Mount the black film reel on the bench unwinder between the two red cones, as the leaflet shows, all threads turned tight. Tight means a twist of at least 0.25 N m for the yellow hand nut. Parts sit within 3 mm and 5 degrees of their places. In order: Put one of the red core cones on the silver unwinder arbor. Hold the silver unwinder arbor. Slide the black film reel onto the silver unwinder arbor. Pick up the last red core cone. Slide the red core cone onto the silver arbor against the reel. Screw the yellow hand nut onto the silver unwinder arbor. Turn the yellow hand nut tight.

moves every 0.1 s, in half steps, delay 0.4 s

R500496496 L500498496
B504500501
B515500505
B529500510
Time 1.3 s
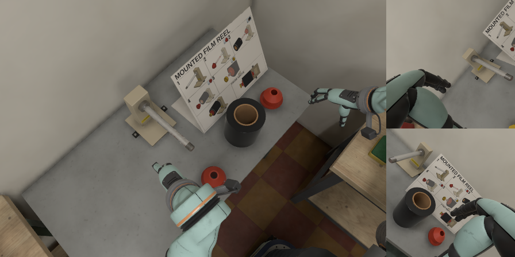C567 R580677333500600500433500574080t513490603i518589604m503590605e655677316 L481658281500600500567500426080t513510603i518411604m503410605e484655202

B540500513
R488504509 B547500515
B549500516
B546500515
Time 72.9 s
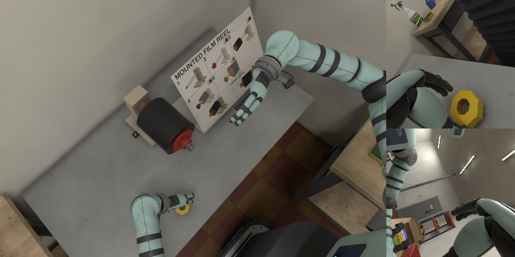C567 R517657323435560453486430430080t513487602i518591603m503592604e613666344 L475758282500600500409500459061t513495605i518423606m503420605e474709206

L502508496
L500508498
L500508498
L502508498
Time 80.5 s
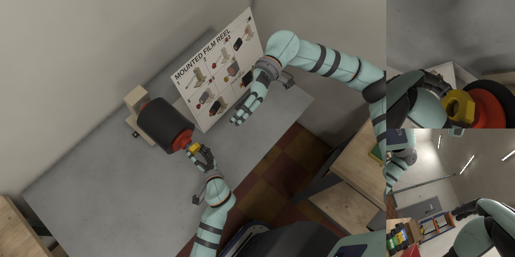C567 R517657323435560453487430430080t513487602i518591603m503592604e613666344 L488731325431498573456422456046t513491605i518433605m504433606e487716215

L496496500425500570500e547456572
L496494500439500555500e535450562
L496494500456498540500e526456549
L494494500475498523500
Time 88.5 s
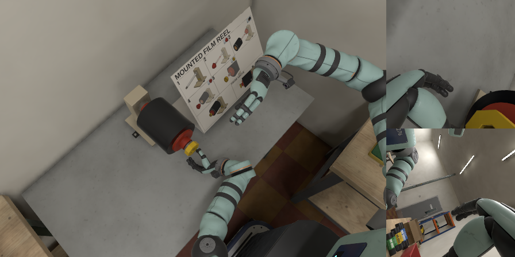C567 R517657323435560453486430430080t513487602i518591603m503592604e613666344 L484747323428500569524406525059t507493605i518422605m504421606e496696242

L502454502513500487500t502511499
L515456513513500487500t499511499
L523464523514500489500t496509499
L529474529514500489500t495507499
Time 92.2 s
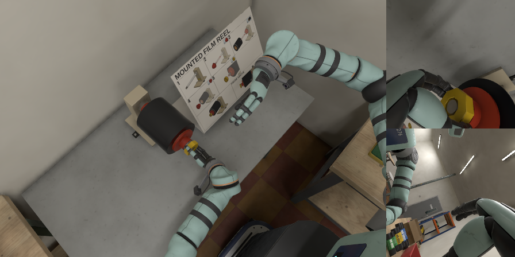C567 R517657323435560453486430430080t513487602i518591603m503592604e613666344 L486731327428500569470410469047t513491605i518430605m503432605e477692230

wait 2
L502496498490500510500
L502496498479500521500
L502496498473500525500
L500498496471500527500t498470492m502512497
L500498496471500525500
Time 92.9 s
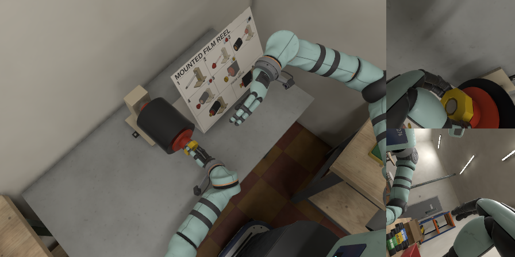C567 R517657323435560453486430430080t513487602i518591603m503592604e613666344 L485731327428500569473408472046t514490605i518430605m502432605e477691231

L500496496473498525500t495470492
L500496496473498527500
L500496496473500525500
L500496496483500515500t493470492
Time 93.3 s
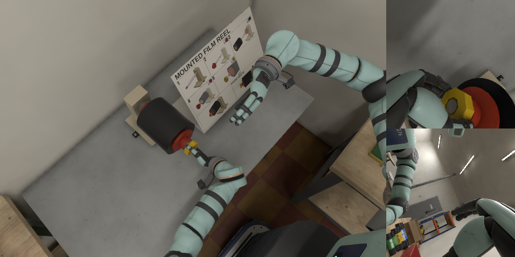C567 R517657323435560453486430430080t513487602i518591603m503592604e613666344 L486731327428500569494400494045t518490604i517431605m502433605e481689236

hold
Lt490470492
hold
Lt489470492
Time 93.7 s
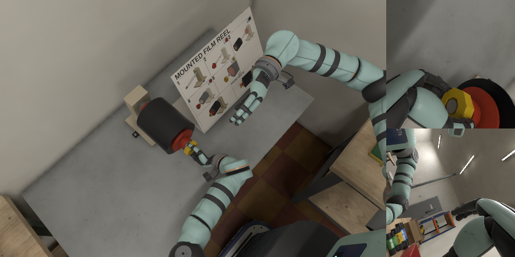C567 R517657323435560453486430430080t513487602i518591603m503592604e613666344 L486731327428500569508401509045t519489604i517431605m502433605e486688240

hold
Lt488470491m503512497
L502496496
Lt487470491i501520496
hold
L502496496
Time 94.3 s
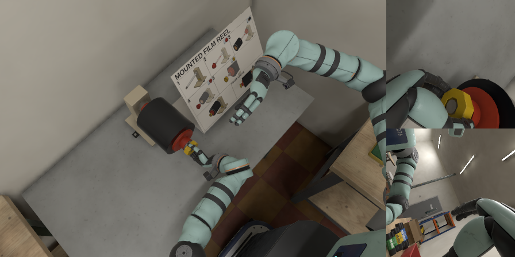C567 R517657323435560453487430430080t513487602i518591603m503592604e613666344 L485731327427500569507401508045t518489604i517431605m502433605e486688240

Lt487470491i499519497
L502496496492500508500
L502496496481500519500
L504498498475500525500
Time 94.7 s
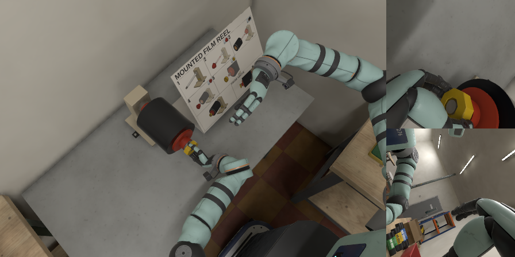C567 R517657323435560453486430430080t513487602i518591603m503592604e613666344 L485731327427500569507401508045t516490604i519432605m502432605e486688240

L504498498473500527500
L504496498471500527500
L504496498471500527500
L504498498471500527500
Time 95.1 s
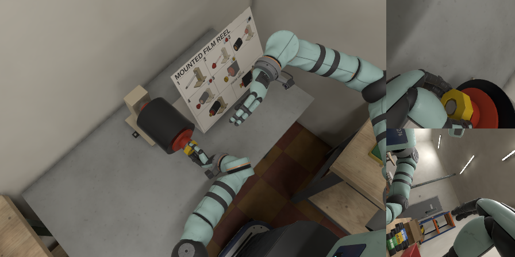C567 R517657323435560453486430430080t513487602i518591603m503592604e613666344 L485731326427500569517403518045t515490604i518433605m502432605e489687242

L504498498471500527500
L504496498477500523500
L504496498487500515500t483469491m504514497
hold
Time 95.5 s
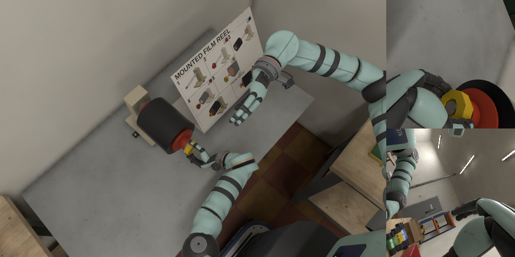C567 R517657323435560453486430430080t513487602i518591603m503592604e613666344 L485731326427500569535414537045t520490604i518433605m502432605e496687246

hold
hold
L502496498500500500500
hold
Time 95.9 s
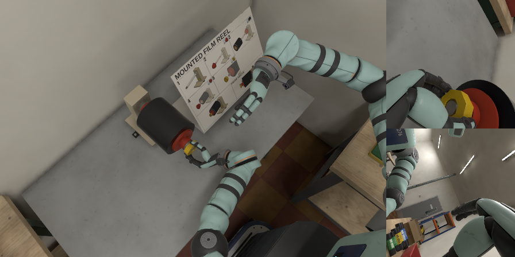C567 R517657323435560453486430430080t513487602i518591603m503592604e613666344 L485731326427500568540419542045t520490604i518433605m502432605e499688247

hold
hold
L502498498498502502500t492480497i500511499m501509499
L504498498506502496500t498497500i500502500m500502500
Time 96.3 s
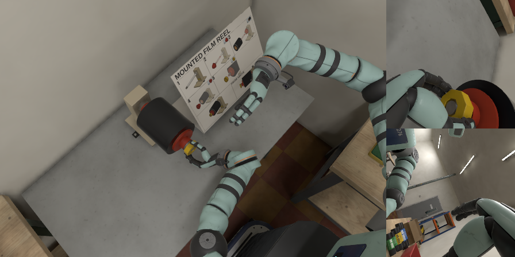C567 R517657323435560453486430430080t513487602i518591603m503592604e613666344 L485731326427500568538417541045t519490604i518433605m503431606e499688247

L504498498510500492500t500501500i500499500m500499500
L506498496510500492500t500501500i499499500m500498500
L506496494506500496500t500501500i499498500m500498500
L508496492t500502500i499498500m500497500
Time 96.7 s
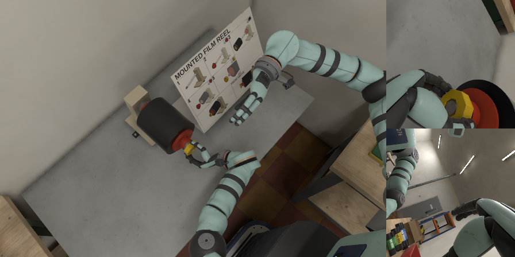C567 R517657323435560453486430430080t513487602i518591603m503592604e613666344 L485731326427500569537415539046t519490604i519432606m503431606e497688247

L523496475500500500500t498508500i500493500m500493500
L540498458t496511499i500487499m501489499
L548496450t495510500i500488499
L550496448t495505500i500494500
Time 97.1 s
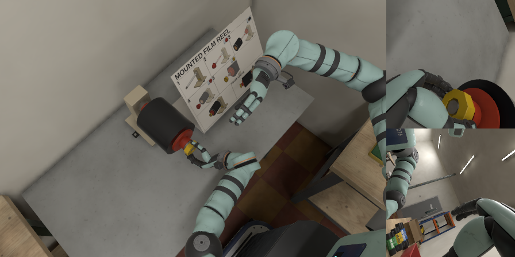C567 R517657323435560453486430430080t513487602i518591603m503592604e613666344 L487731325427500569533412535052t519493604i518429606m503428606e496688246

L542498454m500499500
L532498466i500502500
L519496481
hold
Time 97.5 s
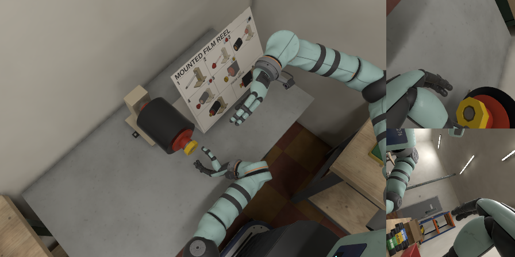C567 R517657323435560453487430430080t513487602i518591603m503592604e613666344 L498731315428500569533412535073t514503604i518417605m503418605e494694241

L500498496
hold
hold
hold
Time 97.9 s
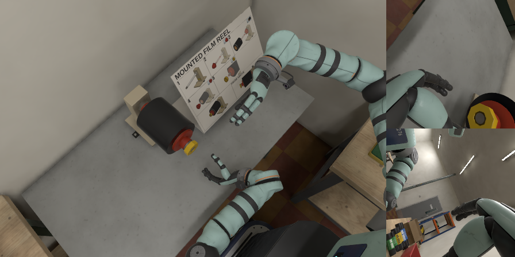C567 R517657323435560453487430430080t513487602i518591603m503592604e613666344 L501731312427500569533412535072t513503604i518419605m503419605e495698240

hold
hold
hold
hold
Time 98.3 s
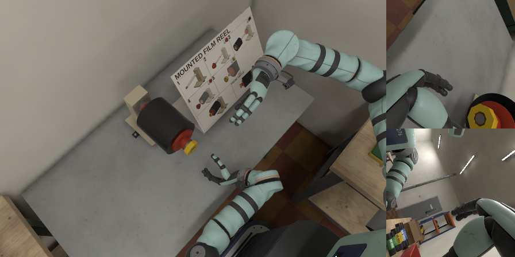C567 R517657323435560453487430430080t513487602i518591603m503592604e613666344 L501731312427500569533412535072t513503604i518419605m503419605e495698239

hold
hold
hold
hold
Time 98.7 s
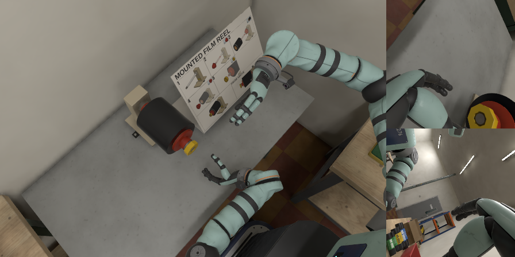C567 R517657323435560453486430430080t513487602i518591603m503592604e613666344 L501731312427500569533412535072t513503604i518419605m503419605e495698239

done
